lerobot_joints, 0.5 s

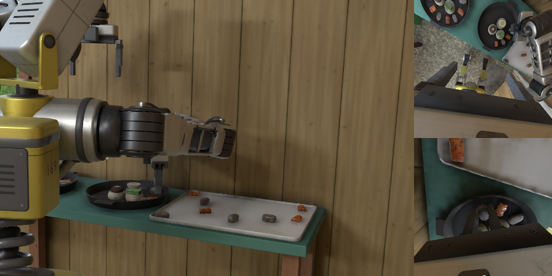R joints 78 31 -77 75 -101 94 -61, 536 -180 31, 0 0 -100, -97 -24 0, 21. L joints 132 0 -92 57 128 -110 64, 402 -31 372, 0 0 -100, 0 -100 0, 110. Torso joints 337. Base. Camera -944 -415 422, 99 6 -16, 7 -100 3
{"right_j1.pos": 78.3, "right_j2.pos": 31.2, "right_j3.pos": -76.6, "right_j4.pos": 75.1, "right_j5.pos": -101.4, "right_j6.pos": 94.3, "right_j7.pos": -61.3, "right_grip.pos": 19, "left_j1.pos": 132.4, "left_j2.pos": -0.2, "left_j3.pos": -91.8, "left_j4.pos": 57.4, "left_j5.pos": 128.2, "left_j6.pos": -109.9, "left_j7.pos": 63.9, "left_grip.pos": 100, "t1.pos": 337.2, "forward.pos": 0.0, "left.pos": 0.0, "turn_left.pos": 0.0}

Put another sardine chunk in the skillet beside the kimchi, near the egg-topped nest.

{"right_j1.pos": 77.2, "right_j2.pos": 31.1, "right_j3.pos": -77.0, "right_j4.pos": 74.7, "right_j5.pos": -102.1, "right_j6.pos": 93.0, "right_j7.pos": -61.5, "right_grip.pos": 33, "left_j1.pos": 132.4, "left_j2.pos": -0.2, "left_j3.pos": -91.8, "left_j4.pos": 57.4, "left_j5.pos": 128.2, "left_j6.pos": -109.9, "left_j7.pos": 63.9, "left_grip.pos": 100, "t1.pos": 337.2, "forward.pos": -0.1, "left.pos": 0.0, "turn_left.pos": 0.0}
